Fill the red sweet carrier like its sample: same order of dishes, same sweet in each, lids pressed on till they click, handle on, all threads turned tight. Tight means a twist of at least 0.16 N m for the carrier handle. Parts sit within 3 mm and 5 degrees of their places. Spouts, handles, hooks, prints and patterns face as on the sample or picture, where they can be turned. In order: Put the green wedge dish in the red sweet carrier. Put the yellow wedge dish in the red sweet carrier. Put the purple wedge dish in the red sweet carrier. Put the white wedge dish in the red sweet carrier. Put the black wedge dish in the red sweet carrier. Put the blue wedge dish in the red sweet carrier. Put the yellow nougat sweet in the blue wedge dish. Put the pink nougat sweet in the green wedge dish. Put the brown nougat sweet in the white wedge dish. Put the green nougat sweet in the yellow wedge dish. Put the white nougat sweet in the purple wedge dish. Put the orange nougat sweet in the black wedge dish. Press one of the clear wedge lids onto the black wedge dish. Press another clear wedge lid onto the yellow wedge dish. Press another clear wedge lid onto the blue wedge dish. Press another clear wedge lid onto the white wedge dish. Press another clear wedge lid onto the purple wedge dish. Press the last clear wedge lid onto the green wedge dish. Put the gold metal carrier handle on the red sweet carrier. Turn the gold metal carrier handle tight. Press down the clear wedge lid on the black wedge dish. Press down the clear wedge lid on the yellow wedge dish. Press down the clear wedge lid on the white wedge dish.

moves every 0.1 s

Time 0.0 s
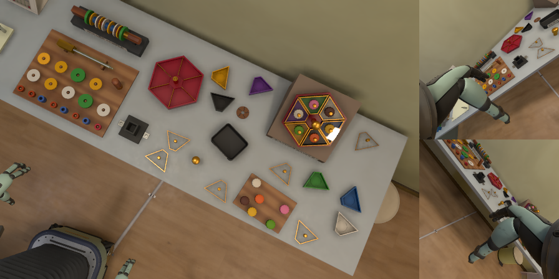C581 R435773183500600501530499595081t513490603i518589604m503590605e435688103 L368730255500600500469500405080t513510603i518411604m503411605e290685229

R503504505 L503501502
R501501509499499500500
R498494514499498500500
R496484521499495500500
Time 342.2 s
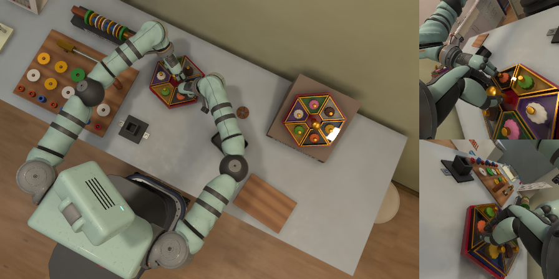C581 R480803343500600501405499531001t513529604i513549605m505537563e520752268 L470793360500600500433500574026t519480604i518441605m502442605e405752328

Lt499502500i500497500m500497500
Ri499504502 L499499499t496506500i500494500m500495500
Rt500497501 Lt494506500i500496500m501496500
Lt495503500m501497500
Rt500499501
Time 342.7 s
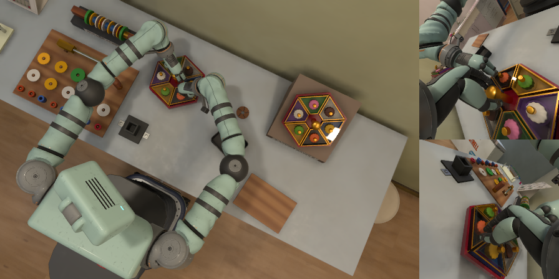C581 R480803343499600501405499531001t513528605i513547606m505537563e520752268 L470793360500600500433500574036t514486604i518437605m503437605e405752328

Ri499506501
Ri499506500
hold
Rt500499500
hold
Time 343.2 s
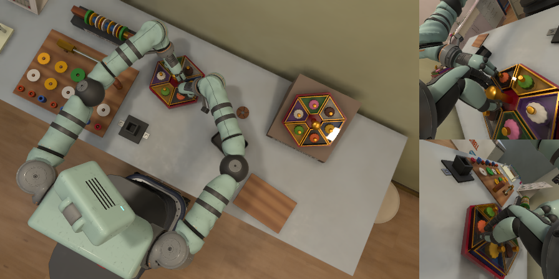C581 R480803343500600501405500531000t513530605i513550606m505537563e520752268 L470793360500600500433500574036t513486604i518437605m503436605e405752328

L499499500500492500500
L499499500500479500500
L498500499500472500500e462515512
Ri499502500 L498500499500471500500t499499500
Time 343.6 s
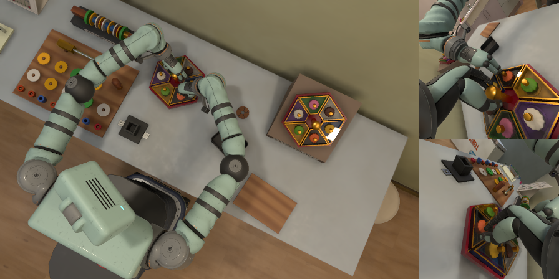C581 R480803343500600501405500531001t513530605i513550605m505537563e520752268 L470794360499600500416499555036t513486604i518437605m503436605e394756332

Rt500498500 L499499500499478499500t499494500i500504500m501505500
L500499500499490499500
Ri499502501 Lt500495500i500504500m500505500
Lt500496500i500504500m500502500
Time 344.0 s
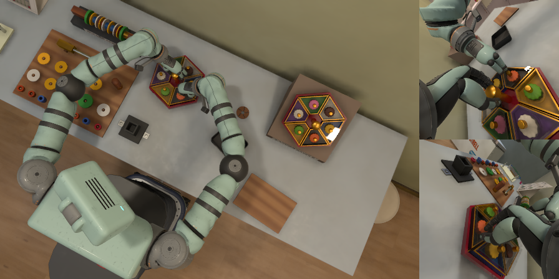C581 R480803343500600501405499531001t513530604i513549605m505537563e520752268 L470794360500600500407500536028t512481604i518440605m503441605e387757334

Lt500501500i500504500m500499500
Lt501493498i500504499m500503499
Lt502482495i500511497m500507498
Lt503474491i499516495m500509497
L500499499500505500500t502480494i499512497m500507498
Rt501500500 L500499499500513500500t502479494i499513496m500508498
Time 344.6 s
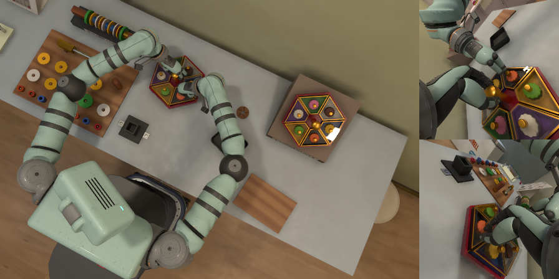C581 R480803343500600501405499531001t513529605i513549605m505537563e520752268 L470794360500600500409500542024t513478604i517442605m503442605e388757334

L500499500500517500500t502479493i500514496
Rt500501500 L500499499500516500500t501476491i500516495m501508497
L499499499501512500500t499473490i500518494m501509497
L499499499501508500500t499472489i499519494
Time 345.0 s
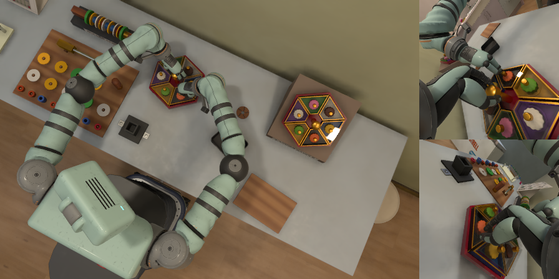C581 R480803343499600501405499531001t513529604i513549605m505537563e520752268 L470794360501600500420500560022t517477604i518442605m502443605e395756332

L500499499500507501500t498472489
L500499499500506501500t497473488i499519493m502509496
Rt500501500 L499499498500505500500
L499499498500506500500t495473488
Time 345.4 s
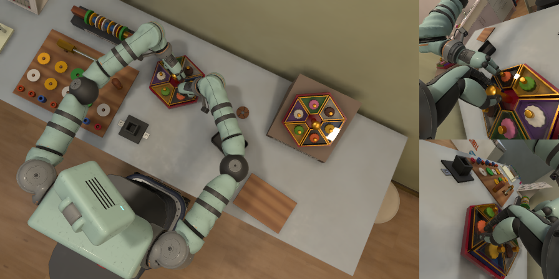C581 R480803343500600501405499531001t513529605i513549605m505537563e520752268 L470794360500600500425500566022t518477604i517442605m503443605e399755331

L499499499500506500500
Rt500501500i500502501 L500499499500506500500t494473489
L499499499500505500500
L499499499500505500500
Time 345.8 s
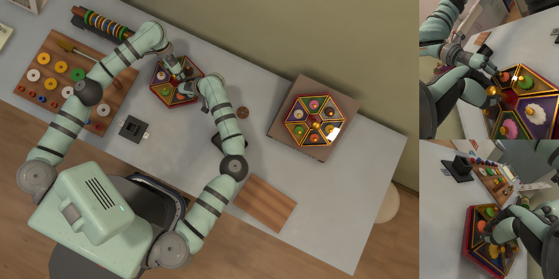C581 R480803343499600501405499531001t513529605i513549606m505537563e520752268 L470794360500600500430501572022t518477604i516442605m503443604e403754329

Rt500502500 L499499499500505500500t492473489m501509497
hold
Lt490473488
hold
Lt492474489i501518494
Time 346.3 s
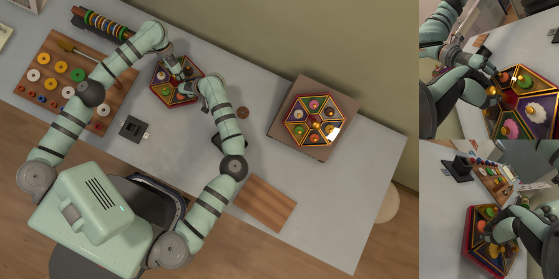C581 R480803343500600501405499531000t513530605i513549606m505537563e520752268 L470793360500600500433501574022t518477604i516442605m503443605e406753328

Lt494487496i501509498m500504499
Ri500502500 Lt500501500i499500500m500500501
Rt500502499 Li499499500m500499500
Lt500502500i499498500m500499500
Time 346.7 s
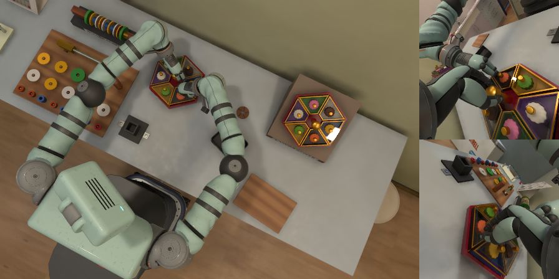C581 R480803343500600501405499531000t513530605i513549606m505537563e520752268 L470793360500600500433501574025t519479604i517441605m503441605e406753328

Lt499502500i499498500m500498499
Lt499503500i499497500m500497500
Lt496506500i500495500m500495500
Lt495505500i501496500m500497500
Ri500501500 Lt496503500i501499500
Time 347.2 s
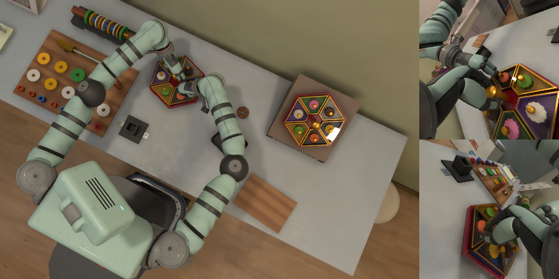C581 R480803343499600501405499531001t513530604i513549605m505537563e520752268 L470793360500600500433501574035t516484604i516436605m503437605e406753328

Lt497501500i501501500
hold
hold
L499500499501484501500
Ri500500501 L499500498501467501500
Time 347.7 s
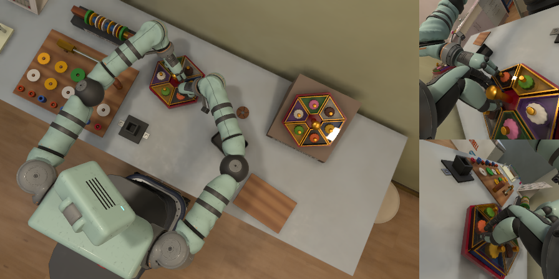C581 R480803343499600501405499531000t513530604i513550605m505537563e520752268 L470794360499600500426499567036t513485604i517437605m503437605e401754330

L498499498500462500500e451509514
L499499499500465499500t499498500i500502500m500502500
L500499499500478499500t499495500i500505500m500504500
L501499499499492499500
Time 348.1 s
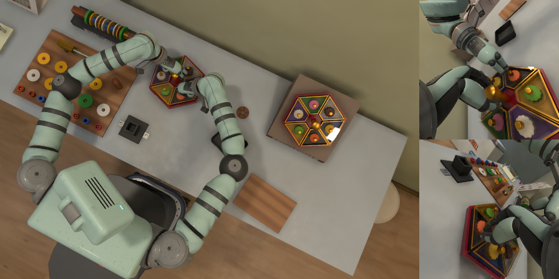C581 R480803343499600501405499531000t513531604i514547605m505537563e521752268 L470793360499600501403499526032t513484604i517439605m503438605e384756335

Ri499502500 Lt500496500i500505500m500504500
Rt500499500i499502500 Lt500497500i500499500m500499500
Lt500501500i500501500m500499500
Ri499502501 Lt501490498i500508498m500503499
Rt500498501 Lt502479494i500516496m501508498
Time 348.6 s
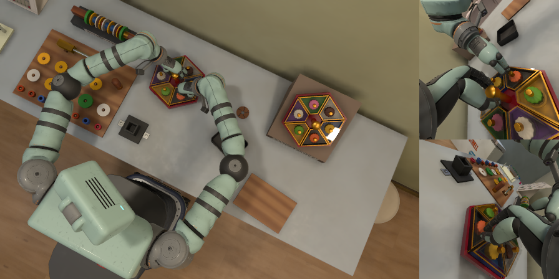C581 R480803343499600501405499531000t513531604i513548605m505537563e520752268 L470794360500600500403500525027t513480604i518441605m503440605e384757335

Ri499503501 L500499499500502500500t502476492i499517495m501509498
L500499500500508500500t502482494i499513496m500507498
L500499500500515500500t502481494i499514496m500508498
Rt500498501 L500499499500517500500t501481494
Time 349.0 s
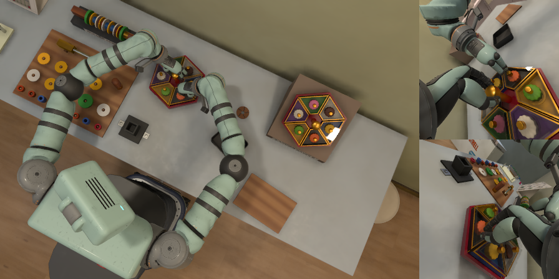C581 R480803343499600501405499531000t513531604i513548605m505537563e521752268 L470794360500600500407500537023t515478604i517442605m503442605e387757334

Rt500497501 L500499499500515500500t499479493i500516495
Ri499504501 L500499499500511500500t498476491i500518494m501508497
L500499499501507500500t498474490i500519493m501509497
L500499500501505501500t497473489
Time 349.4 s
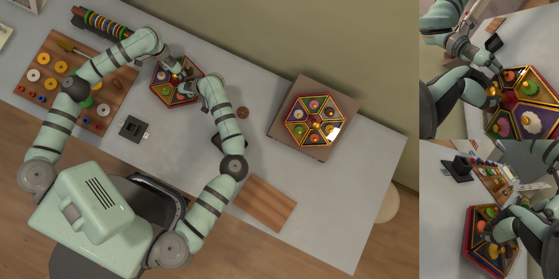C581 R480803343499600501405499531000t513532604i513548605m505537563e520752268 L470794360500600500414500552022t517478604i518444605m503443605e392756333

Rt499496500 L500499499500506501500
L500499499500506500500
Rt499495501 L500499500500505500500
L500499499500506500500t494473490
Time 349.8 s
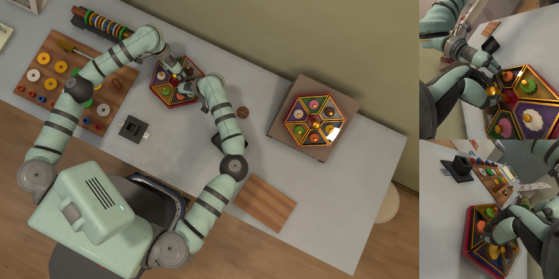C581 R480803343499600501405499531000t512530604i513548605m505537563e520752268 L470794360500600500419500558021t518477604i519444605m503443605e395756332

Rt500497501 L500499499500506500500
L500499500500505500500
Ri499505501 L500500500500505500500
L501500500500506501500t493474489i498516494m501510496
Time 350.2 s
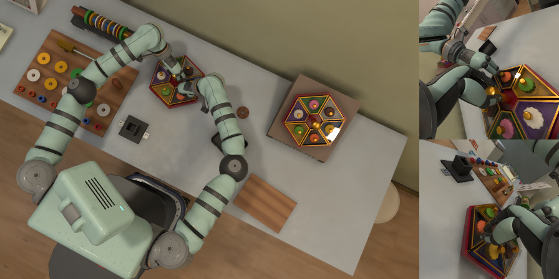C581 R480803343499600501405499531000t512530604i513548605m505537563e520752268 L470794360500600500423500564020t518476604i519445604m503442605e398755331

L501500500500506501500
Rt500497501 L501499500500505500500
L501499500500506500500t492475489m502511496
L500500500500506500500
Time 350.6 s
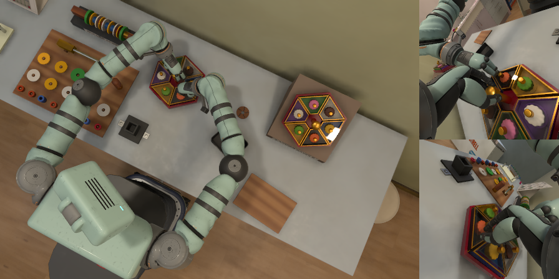C581 R480803343500600501405499531000t512530604i513548605m505537563e520752268 L470793360500600500429500571020t518476604i519445604m503442605e403754329

L500500499501505500500t491475489
hold
L500499499500502500500
Lt490474489i498515495
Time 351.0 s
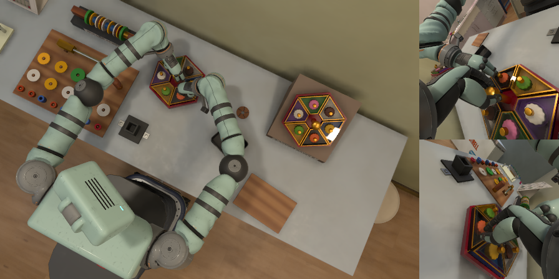C581 R480803343500600501405499531000t512530605i513549605m505537563e520752268 L470794360500600500433500574020t518476604i519446604m504442605e404753329

L501500500
hold
hold
Ri499505500 Lt492478491i499512496m501510496
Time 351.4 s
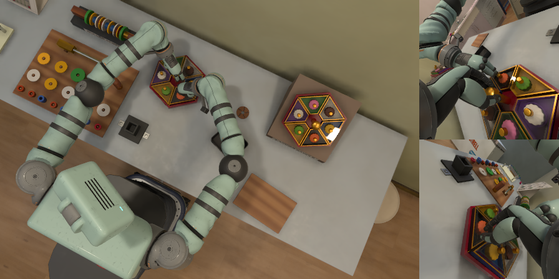C581 R480803343500600501405499531000t512530605i513549605m505537563e520752268 L469794360500600500433500574020t516476604i518446604m504442605e405753329

Rt501497500 Lt496491498i500505499m500504499
Lt501500500i500499500m499500500
Rt502496501i499504501 Lt500501500i500499500m500499500
Lt499501500i500498500m500498500
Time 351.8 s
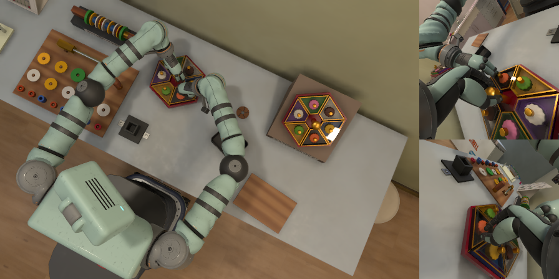C581 R480803343499600501405499531000t512531604i513549605m505537563e520752268 L470794360500600500433500574024t518479604i519444605m504440605e405753328

Lt498501500i500498500m500498500
Lt498504500i500496500m500496500
Lt496507500i499493500m500496500
Ri499503502 Lt495507500m500498500
Lt497503500i499497500
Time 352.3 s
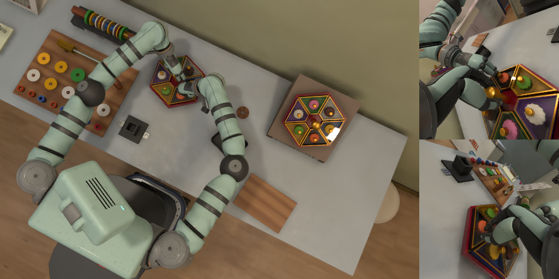C581 R480803343499600501405499531000t512530604i513549605m505537563e521752268 L470794360500600500433500574035t514485604i518437605m504436605e405753328

Rt503496502
hold
Rt502497501i499505501
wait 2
L500498501500487500500
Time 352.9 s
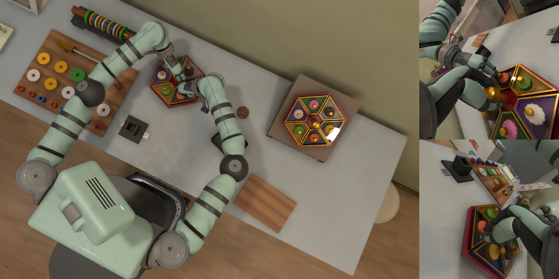C581 R480803343500600501405499531000t513530605i513548606m505537563e520752268 L470794360500600500433500574036t513486604i518437605m504436605e405753328

L501498502500474500500
Rt502497500i499505500 L500499501500470499500
L500499500499472499500t500497500i500502500m500503500e468504509
L500499499499483499500t500494500i500504500m500505500
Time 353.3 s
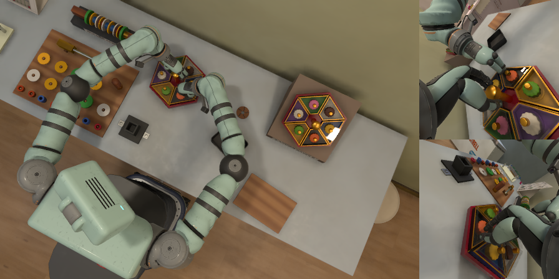C581 R480803343500600501405500531001t513529604i513549605m505537563e521752268 L471793361500600500409500541035t513485604i518437605m504437605e390756334

Lm500505500
L500499499500499500500t499495500i500503501m500505500
Lt499501500i500503501m500505500
Li500504500m499500500
